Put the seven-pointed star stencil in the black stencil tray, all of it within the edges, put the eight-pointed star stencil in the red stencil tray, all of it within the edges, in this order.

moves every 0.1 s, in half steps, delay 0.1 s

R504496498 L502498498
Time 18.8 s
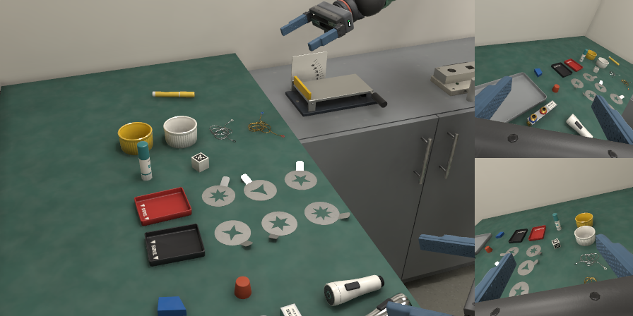C535 R534631556416529454453505588110e684589649 L552627367420530552553492585110e664709299

R496500488498496504500
R481504473492490510500
R469510461488486516500
R463512455489484520500
R461512449489484520500
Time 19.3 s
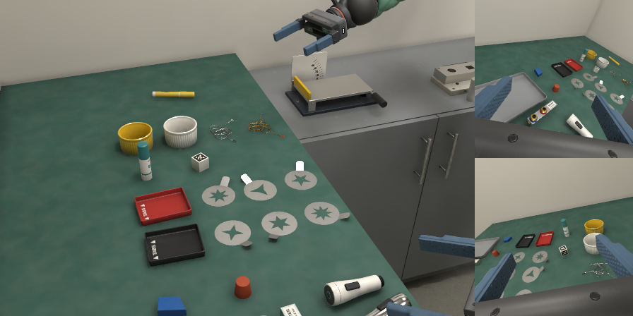C535 R529633550418519446446506584110e678601651 L552627367420530552553492585110e664709298

R458514443493482520500
R458516437495480520500
R464518445496484516497 L504498496
R479514467498490510500
R492508482502494506500
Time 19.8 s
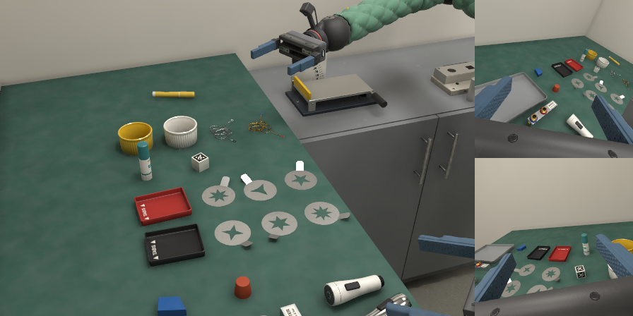C535 R517638536426503433433501574107e659629651 L551628366420530552553492585110e664709298

R496502488
R496504486502496502500
R494508486502496502500
R492508486504496502500
R494508486504496502500
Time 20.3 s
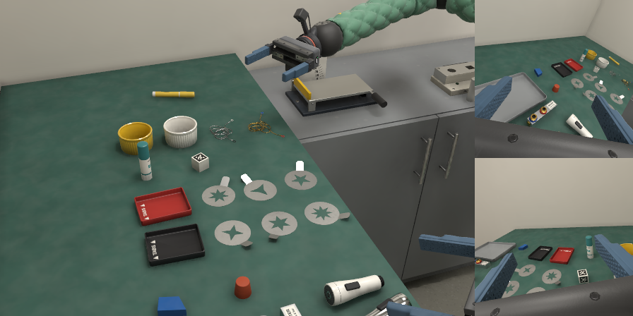C535 R515639533428503430430498572107e654632649 L552627367420530552553492585110e664708298

R494504484504496502500
R494506484502496502500
R494504484502496502500e474516491
R494508486502496502491
R492506484504496500500
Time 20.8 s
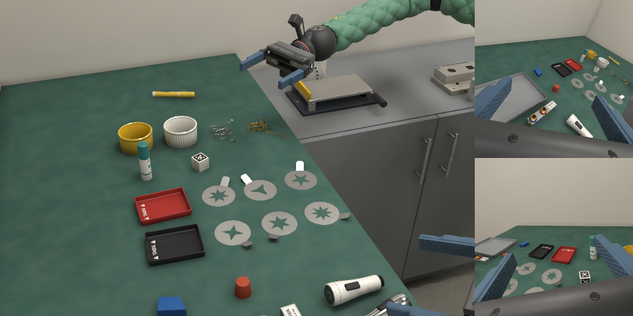C535 R512642529431504428428495569107e649633648 L552627367420530552553492585110e664709298

R490508482506496500500
R490508482508494500500
R490512482508494498500
R490508484508496498500
R490508482508496498500
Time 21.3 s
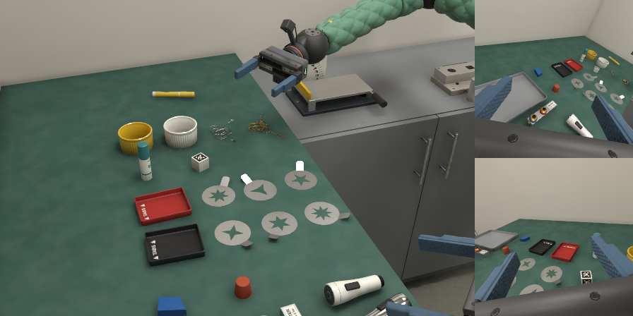C535 R508645525434508425425491565098e643630646 L552627367420530552553492585110e664709298

R490510482508494498500e466490487
R490510482508494498491e464490487
R489512480512494496500e462482485
R487512476514494496500e457472481 Le496500502
R485518476516494494500e453468479
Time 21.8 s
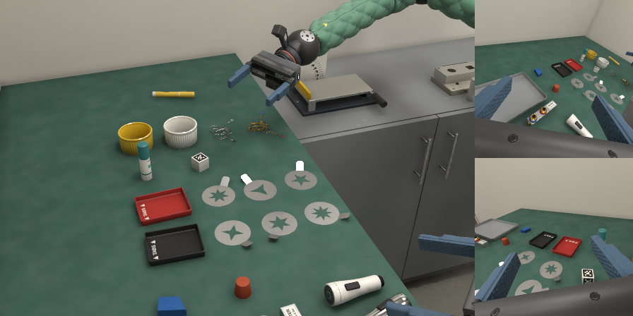C535 R505648520439517423421488560089e636626644 L552627367420530552553492585110e664709298

R485520476516492492492e449468475
R483524472522490487500e441466470
R479530469528488485491e433460464
R477536469529488481500e429456458
R479534469531488479491e427452454
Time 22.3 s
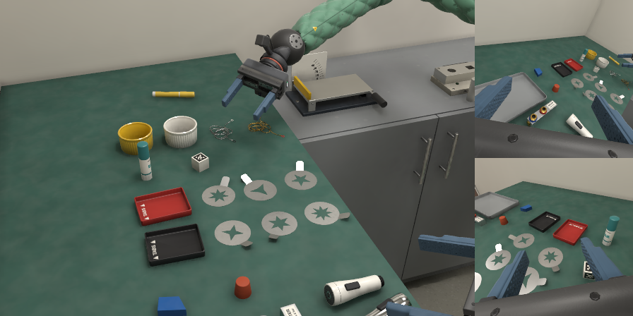C535 R499656513449537423415486550072e625617638 L552627367420530552553492585110e664709298

R485536472531490479500e431452452 L504498498
R487534476529488479492
R489534478529488479500
R491536480529488477493
R494538482529488477500
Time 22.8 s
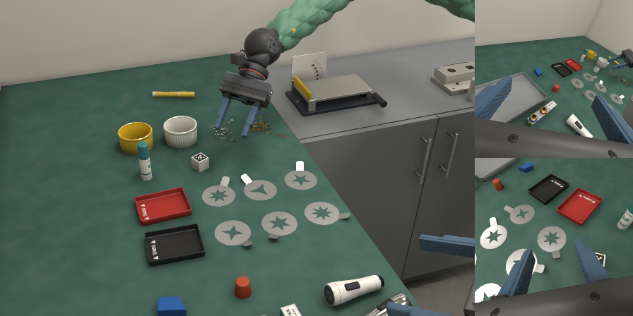C535 R495666507467566432408492537048e609605627 L552627367420530552553492585110e664708298

R496538484527490477500
R498536486522492483500
R500534488512496490500e459494461
R500522494
R502506498502500500500
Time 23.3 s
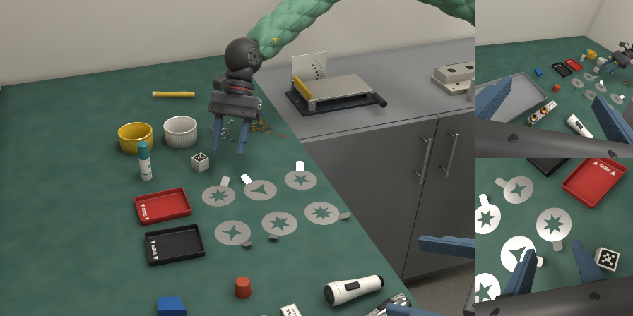C535 R493677503483580443405500530048e596600616 L552628366420530552553492585110e664708298

hold
hold
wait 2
R502496500
R504494502
hold
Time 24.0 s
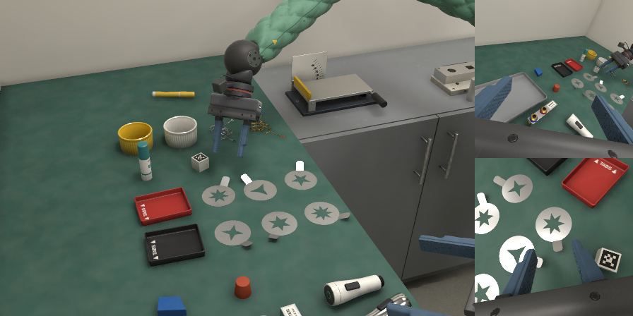C535 R493677503482581444405500530048e596599615 L552627366420530552553492585110e664708298

hold
hold
R498512490500498500497
R493526480
R493540478
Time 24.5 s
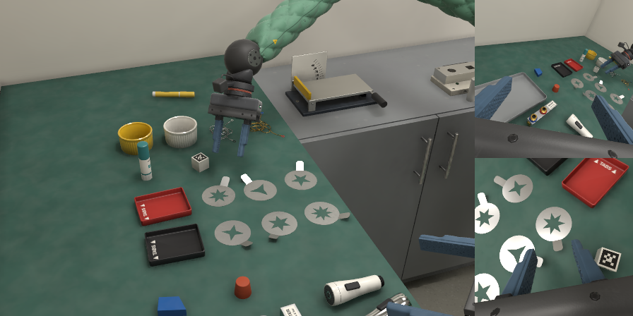C535 R493678502483581444404500529048e595600614 L552627366420530552553492585110e664708298

R494546482500500500487
R496542488
R500536494e480518483
R504526498e484516486
R504518500e486510486
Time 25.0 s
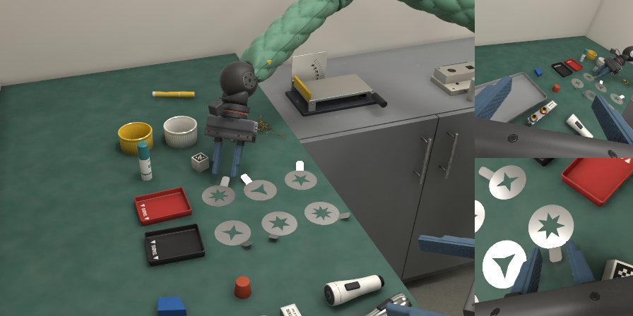C535 R491690498483581444404500529034e590604610 L552628366420530552553492585110e664708298

R502508500e488508488
hold
R502498500
R502498500500500500480
hold
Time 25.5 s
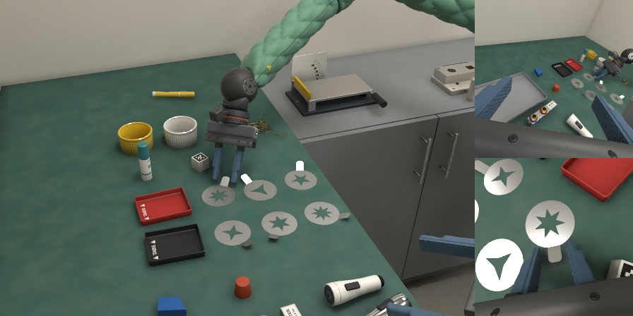C535 R491692498483581444404500529034e590605610 L552627366420530552553492585110e664708298

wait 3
R502496500500500500496
hold
hold
R502476498
R500454494500504502500
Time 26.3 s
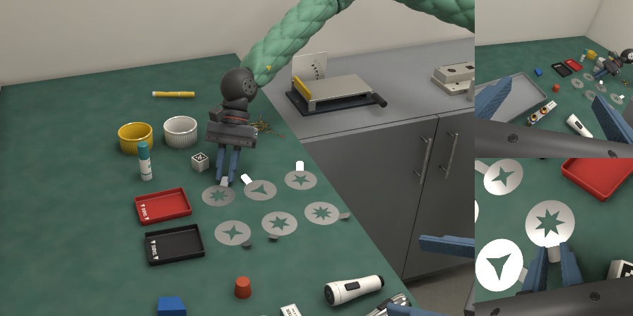C535 R491692498483581444404500529017e589605610 L552627366420530552553492585110e664708298

R495444478500518502500
R489446462500532500500
R483456446500538500500e469454451
R480468439500540500500e465470449
R480480435500540500500e458488445
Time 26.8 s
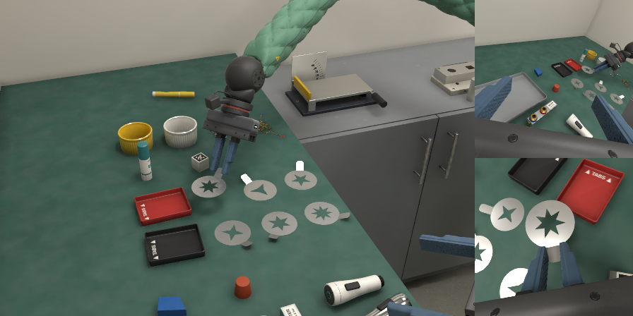C535 R488680489471581449413500550017e588594605 L552627366420530552553492585110e664708298

R480482435500540502500e456492441
R482488436500538502500e454494435
R482492436500538500500e452504433
R482496434500540500500e450504425
R480498435498540500500e450498415
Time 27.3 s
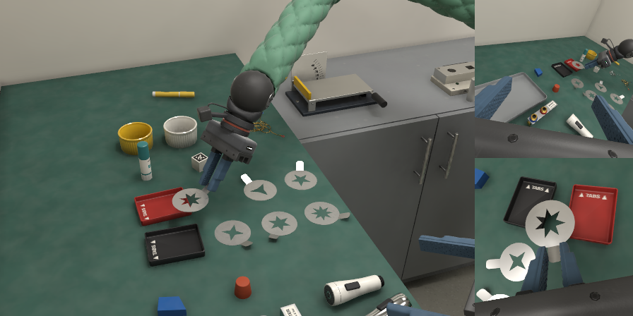C535 R482677472455581462436500577017e579590591 L552627366420530552553492585110e664708298

R482500436498540502500
R482504436500540502500
R482510440500538500500
R484514442500536500500
R489520458500526500500e466514423
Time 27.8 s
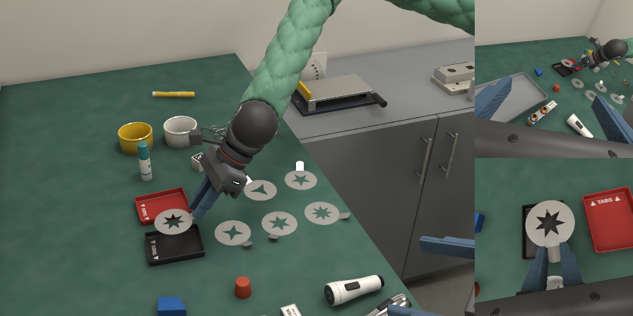C535 R477680454444581480467500594017e568589570 L552628366420530552553492585110e664708298

R495520474500514500500
R498510490500506502500
hold
R504498504
hold
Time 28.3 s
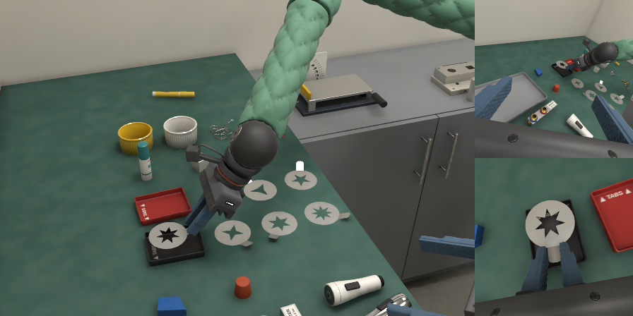C535 R476683449442580486476500597017e563590560 L552627366420530552553492585110e664708298

R502498502
hold
hold
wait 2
R500506504
R498516506500498500500
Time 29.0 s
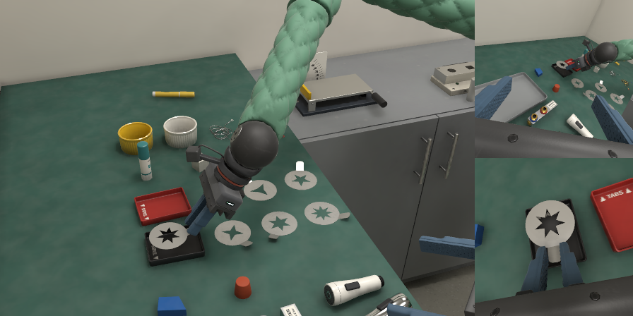C535 R476684449442580486476500597017e563590560 L552628366420530552553492585110e664708298

R498522506
R500522504
R502518502
R502512502
R502510502
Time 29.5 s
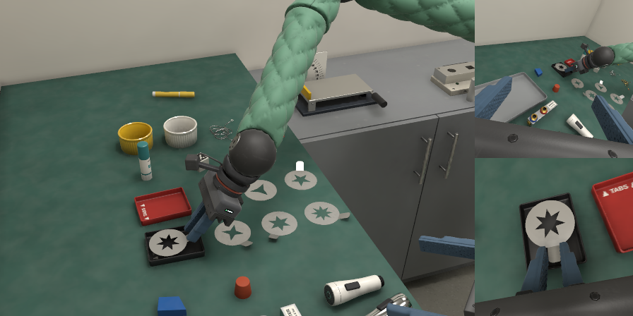C535 R475689450442581486475500597017e562594560 L552628366420530552553492585110e664708298

R502508502
Re494508486
hold
hold
hold
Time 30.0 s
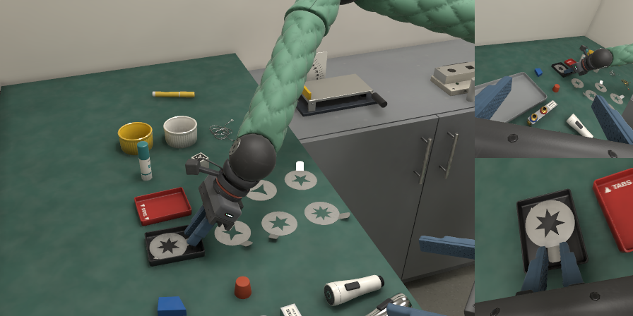C535 R475691449442580486476500597017e562594560 L552628366420530552553492585110e664708298

R502498502500500500514
hold
hold
hold
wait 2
R504476502
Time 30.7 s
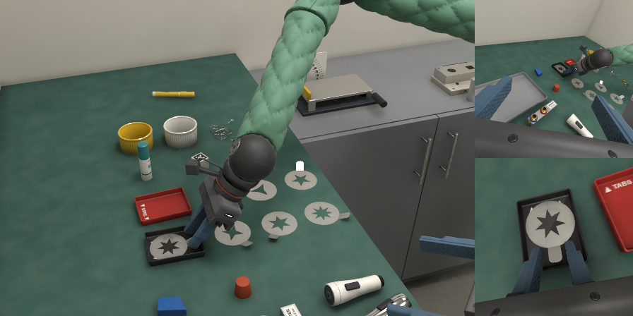C535 R475691449443581486475500597031e562594560 L552628366420530552553492585110e664708298

R510456504
R532440507e510472510
R556436512e517464520
R580444516e521468531
R595460517500500500503e523474537
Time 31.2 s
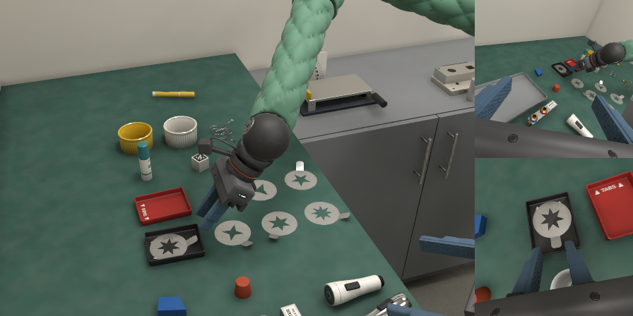C535 R483679451442580486476500597031e565587564 L552627366420530552553492585110e664708298

R601472519e521482533
R605478519500500498506e521484533
R605484521500504498500e519486529
R609488523500512498500e515488522
R609492523500522498500e508490508
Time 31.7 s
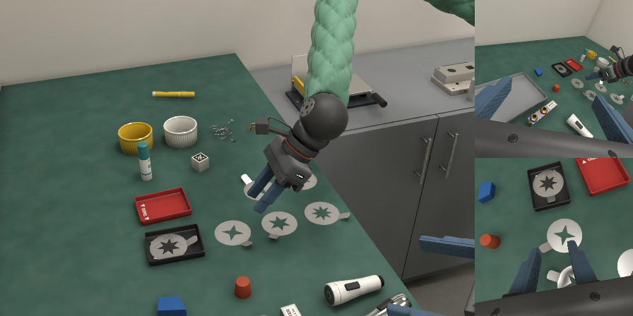C535 R510673456442580487478500597037e573580575 L552628366420530552553492585110e664708298

R607496523500532496505e500492494
R607500525500536496500e498488486
R609502525500536496503e494490482
R609506527500536496500e491494478
R607508527500536494503e489498472
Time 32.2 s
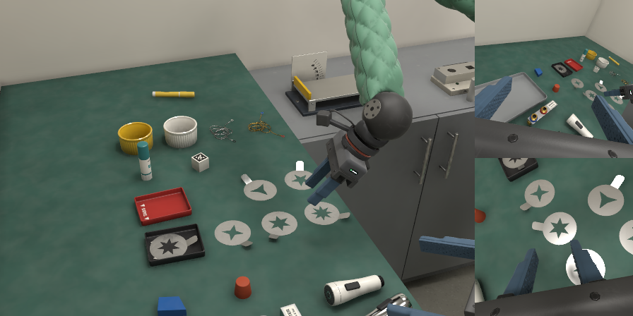C535 R538673462442582502506501600045e575576576 L552628366420530552553492585110e664708298

R595512523500532496500e487500470
R577514518502528496500
R558516514502522496500
R536516509500514498500
R520512505500508500500
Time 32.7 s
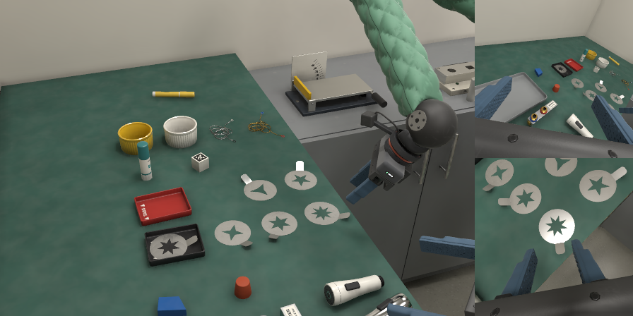C535 R558676467447583516530500595048e573575571 L552628366420530552553492585110e664708298

hold
hold
hold
R492510504500500498496
R484526508500500498490
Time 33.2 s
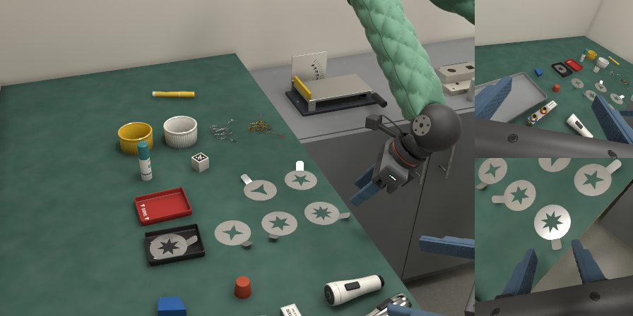C535 R560678467448583518532500595048e571576569 L552628366420530552553492585110e664708298

R480540511e488530498
R482546508500500500496e486528494
R490544506
R496536504
R500526502
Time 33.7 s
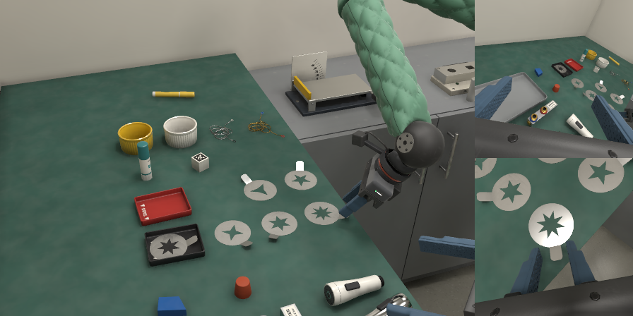C535 R555689468448584518532500595034e569583569 L552628366420530552553492585110e664708298

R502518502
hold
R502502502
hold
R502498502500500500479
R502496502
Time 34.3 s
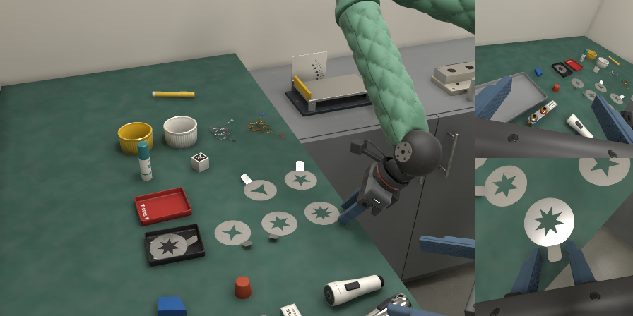C535 R555693468448584518532500595034e567586568 L552628366420530552553492585110e664708298

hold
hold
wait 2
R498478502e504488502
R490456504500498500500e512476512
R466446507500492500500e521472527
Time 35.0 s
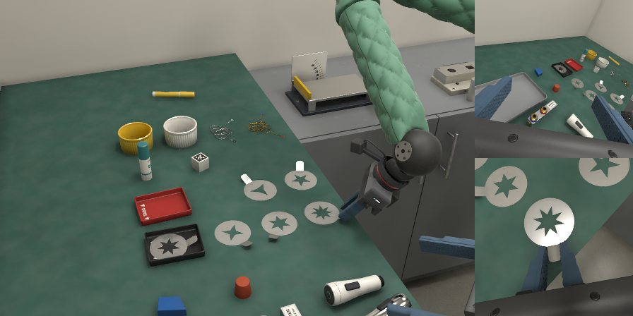C535 R555691469448584518532500595017e568585568 L552628366420530552553492585110e664708298

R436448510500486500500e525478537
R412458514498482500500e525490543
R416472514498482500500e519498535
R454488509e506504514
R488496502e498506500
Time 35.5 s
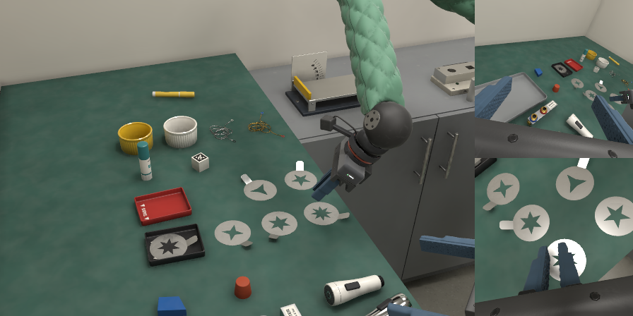C535 R538680471447584511521500598013e575579578 L552627366420530552553492585110e664708298

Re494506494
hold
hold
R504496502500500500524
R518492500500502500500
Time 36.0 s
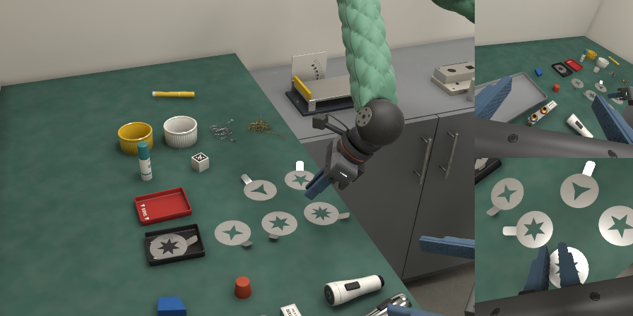C535 R536680471447584511519500598013e575579579 L552628366420530552553492585110e664708298

R536486497500506500522 L502496502
R560486492500510500500e491492476
R574490488500512502504e487488468
R576494488500512502500e483496464
R568496490500510500503e485498466
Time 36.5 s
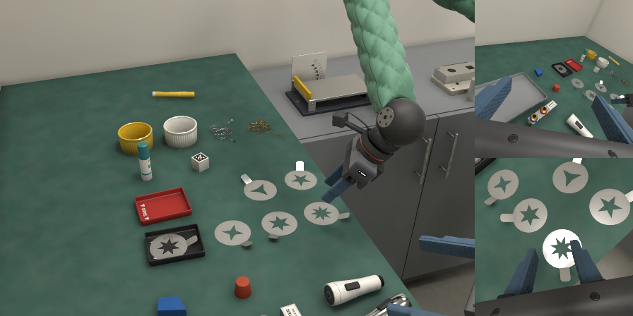C535 R547678469447584514525500597045e574577575 L552627366420530552553492585110e664708298

R554498495500508500500e487498472
R538498497500506500500
R522498499
hold
hold
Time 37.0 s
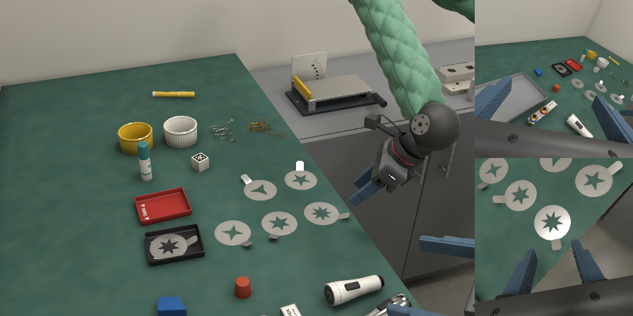C535 R559677467448583517531500595048e572575569 L552628366420530552553492585110e664708298

hold
R492512504500500500496
R484526506500500500491
R480540509
R482546508500500500486e484532494
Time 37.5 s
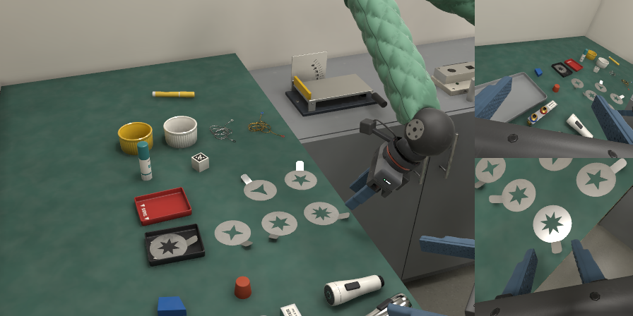C535 R557681467448584517532500595048e571578569 L552627366420530552553492585110e664708298

R490544506e484530490
R496536504e486528490
R500528502e488526492
R502516502e492518494
R502508502e494512496
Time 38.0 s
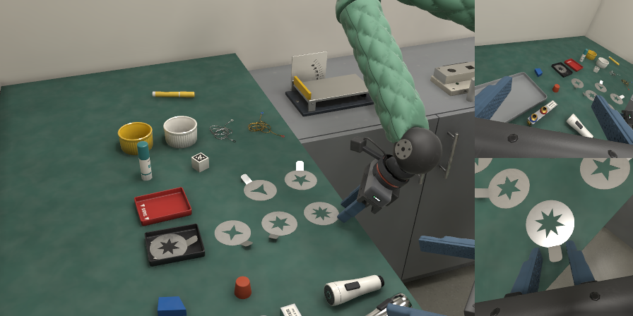C535 R555692468448584518532500595034e568584568 L552628366420530552553492585110e664708298

R502502502e496508496
Re498502498
R502498502500500500479
hold
hold
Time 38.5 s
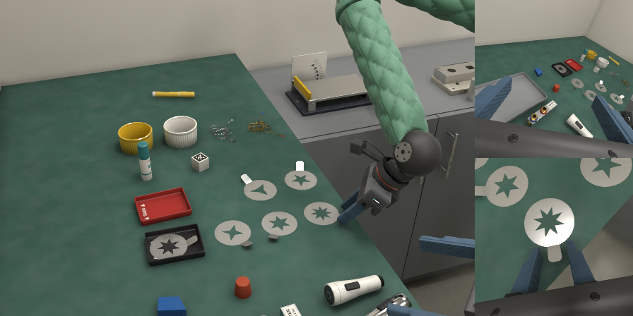C535 R555693468448584518532500595034e568585568 L552628366420530552553492585110e664708298

hold
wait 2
R502498502498500500495
hold
R502498502500500500500
hold
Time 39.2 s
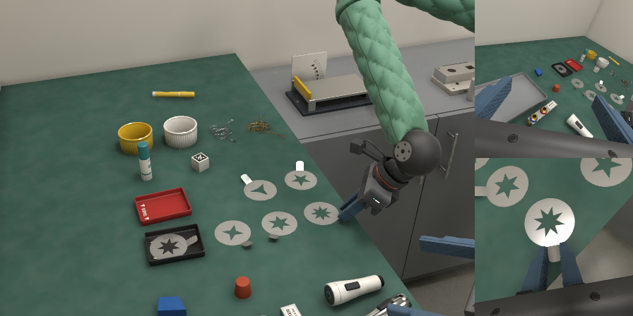C535 R555693468448584517532500595017e568585568 L552628366420530552553492585110e664708298

hold
R498478502
R490456504
R466444507500494500500e521470527
R436446510500486500500e525474537
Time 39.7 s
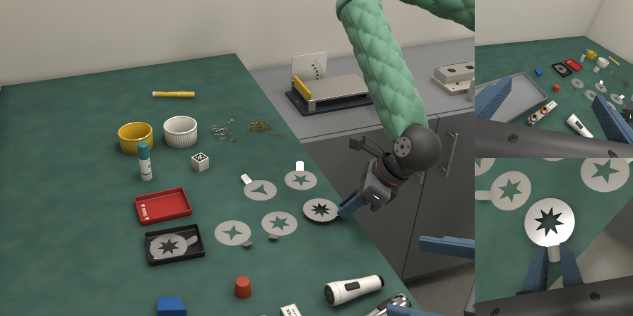C535 R554689468448584517531500595017e569583569 L552628366420530552553492585110e664708298

R414458512500480500500e523488541
R400470515498478500500e521500541
R392480517498476500500e517508536
R394484517500476502500e511512528
R394486515500476502500e505516520
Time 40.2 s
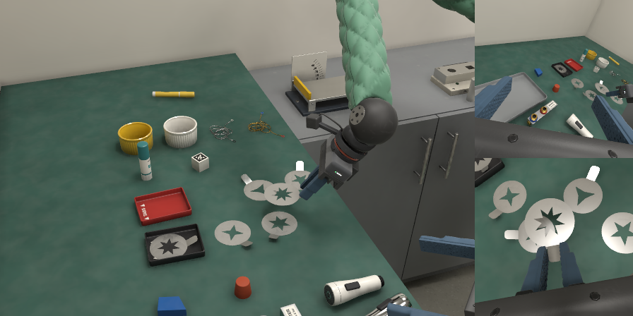C535 R530679471447584508515500599017e576579580 L552628366420530552553492585110e664708298

R392490515500476502500e500518514
R392494515498474502500e496520506
R394498517498474502500e494522504
R396500517498476500500e488524494
R396502517500476500500e484528488
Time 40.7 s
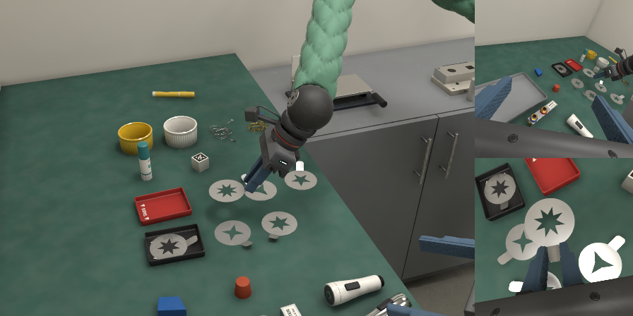C535 R502678475446584496492500600017e577582585 L552627366420530552553492585110e664708298

R396504515500476502500e480530485
R398508515500476502500e477534481
R410512512498480500500e475534477
R428516512498484500500e475536477
R448516509500490502500e477532477
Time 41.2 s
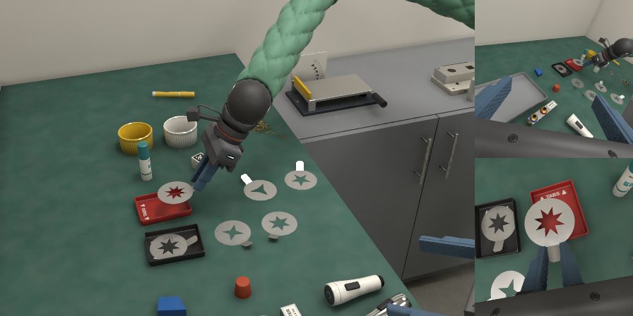C535 R475680478448584485471500596017e574588583 L552628366420530552553492585110e664708298

R468518507500496502500e479528477
R486510502
hold
hold
hold
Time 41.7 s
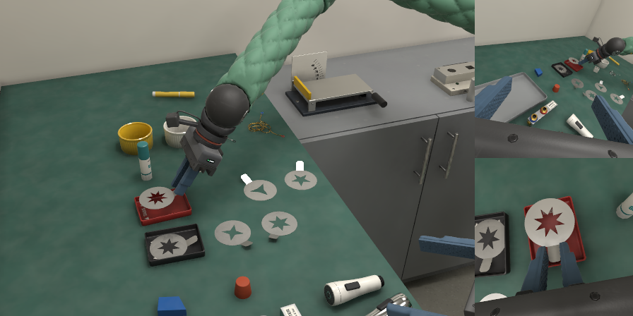C535 R466684479448584482467500594017e572591580 L552627366420530552553492585110e664708298

hold
hold
R500512502
R500524504
R500528504
R500522504
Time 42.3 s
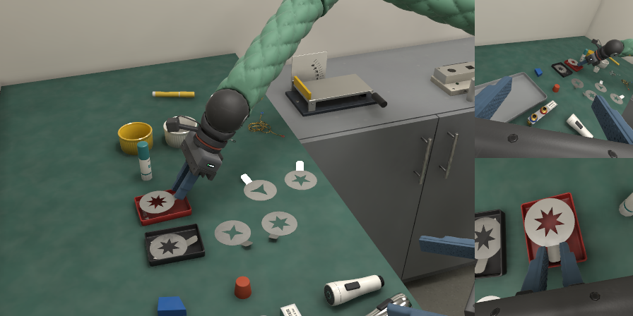C535 R466687480449584482467500594017e571593580 L552628366420530552553492585110e664708298

R502518502
R504512502
hold
R502500502
hold
